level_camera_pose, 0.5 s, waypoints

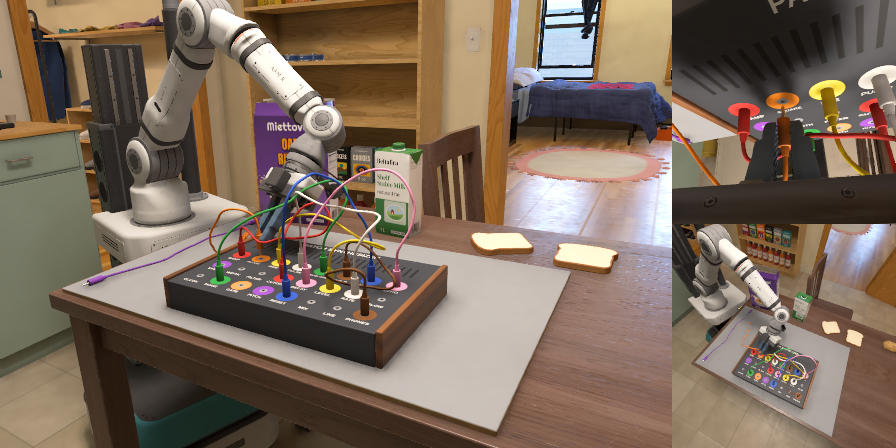R -135 293 869, -50 75 -44, 67 0 -74, 10. Base. Camera 392, -1 30 95, 100 3 0
R466573467450575456567500426010 B500500500

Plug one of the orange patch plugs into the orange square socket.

R466577467451575455568500426000
